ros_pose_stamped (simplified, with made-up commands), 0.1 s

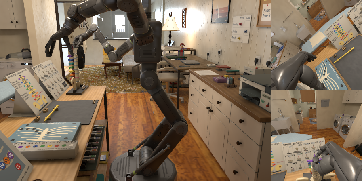R 541 -396 1149, 28 54 -79, 90 -44 1, 8, tips 16 32 124, 15 65 125, 7 45 63, -10 43 56, -22 41 51. L 418 346 1168, 0 4 -100, -100 0 0, 96, tips 15 12 123, 21 -106 124, 4 -106 125, -13 -107 122, -28 -104 102. Base. Camera 15 1517 1297, 1 -96 -27, -100 -1 -2
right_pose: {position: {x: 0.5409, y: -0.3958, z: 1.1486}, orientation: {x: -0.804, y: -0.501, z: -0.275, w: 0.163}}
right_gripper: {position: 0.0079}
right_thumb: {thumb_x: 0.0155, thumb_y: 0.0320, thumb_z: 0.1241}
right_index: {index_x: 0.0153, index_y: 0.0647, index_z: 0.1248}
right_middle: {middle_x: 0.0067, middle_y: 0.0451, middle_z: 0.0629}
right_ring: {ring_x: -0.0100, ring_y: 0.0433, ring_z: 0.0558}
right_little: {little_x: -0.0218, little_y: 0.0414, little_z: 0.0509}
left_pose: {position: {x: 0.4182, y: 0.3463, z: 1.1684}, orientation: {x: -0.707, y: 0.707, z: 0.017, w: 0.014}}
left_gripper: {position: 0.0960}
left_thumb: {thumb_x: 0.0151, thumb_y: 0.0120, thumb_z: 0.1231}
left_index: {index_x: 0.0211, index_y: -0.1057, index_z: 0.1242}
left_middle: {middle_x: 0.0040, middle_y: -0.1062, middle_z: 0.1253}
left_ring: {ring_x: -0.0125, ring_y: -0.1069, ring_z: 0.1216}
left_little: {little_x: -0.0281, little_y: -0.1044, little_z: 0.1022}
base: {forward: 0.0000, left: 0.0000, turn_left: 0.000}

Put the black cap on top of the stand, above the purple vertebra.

right_pose: {position: {x: 0.5454, y: -0.4217, z: 1.1355}, orientation: {x: -0.805, y: -0.499, z: -0.276, w: 0.161}}
right_gripper: {position: 0.0000}
right_thumb: {thumb_x: 0.0165, thumb_y: 0.0428, thumb_z: 0.1211}
right_index: {index_x: 0.0172, index_y: 0.0558, index_z: 0.1228}
right_middle: {middle_x: 0.0067, middle_y: 0.0445, middle_z: 0.0629}
right_ring: {ring_x: -0.0101, ring_y: 0.0435, ring_z: 0.0556}
right_little: {little_x: -0.0214, little_y: 0.0414, little_z: 0.0509}
left_pose: {position: {x: 0.4183, y: 0.3466, z: 1.1688}, orientation: {x: -0.707, y: 0.707, z: 0.016, w: 0.013}}
base: {forward: -0.0001, left: 0.0001, turn_left: 0.000}
